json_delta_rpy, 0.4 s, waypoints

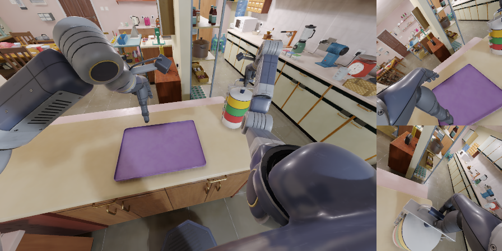R 561 -628 320, 2 -3 -100, 80 -60 3, 0, tips 15 35 126, 16 56 126, 7 43 69, -10 40 66, -21 39 60. L 463 -60 417, 3 -7 -100, -95 32 -5, 96, tips 15 12 123, 21 -106 124, 4 -106 125, -13 -107 122, -28 -104 102. Base. Camera 102 -33 681, 61 -30 -73, -44 -90 0

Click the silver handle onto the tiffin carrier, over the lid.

{"right": {"position": {"x": 0.5, "y": 0.8, "z": 11.3}, "rotation": {"roll": 1.2, "pitch": 0.9, "yaw": 0.0}, "thumb": {"thumb_x": 0.0, "thumb_y": 3.5, "thumb_z": -1.6}, "index": {"index_x": -0.1, "index_y": 0.3, "index_z": 0.1}, "middle": {"middle_x": -0.8, "middle_y": 0.7, "middle_z": 16.7}, "ring": {"ring_x": 0.0, "ring_y": 0.1, "ring_z": -0.1}, "little": {"little_x": 0.2, "little_y": 0.0, "little_z": 0.2}}, "left": {"position": {"x": 2.5, "y": -3.2, "z": -0.6}, "rotation": {"roll": 0.1, "pitch": 0.1, "yaw": 0.0}}, "base": {"forward": 0.1, "left": -0.1, "turn_left": 0.0}}
